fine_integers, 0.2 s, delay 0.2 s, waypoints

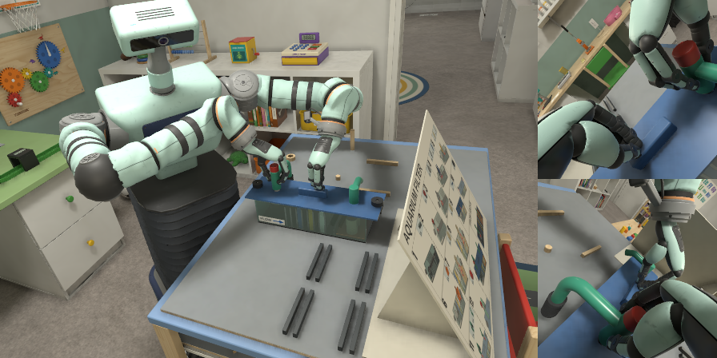R 469 124 879, -3 8 -100, 82 57 3, 14, tips 13 24 104, 20 51 106, 6 50 105. L 559 188 874, 0 0 -100, -50 87 0, 0, tips 13 -38 104, 20 -43 105, 5 -41 105. Base. Camera 1160 -258 1364, -75 40 -52, 52 84 -11
46882,12428,87896,-14298,-27246,-955,1443,1293,2377,10426,2018,5142,10552,562,5019,10503,55851,18827,87436,-8112,30346,-34,0,1297,-3836,10377,1958,-4339,10477,518,-4079,10454,0,0,0

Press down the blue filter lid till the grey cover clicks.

46980,12407,87502,-14405,-27208,-805,90,1467,4102,9838,1823,4182,10231,510,4210,10118,55884,18827,86809,-8118,30368,18,88,1379,-4806,9988,1892,-3986,10350,441,-3643,10189,56,-82,0
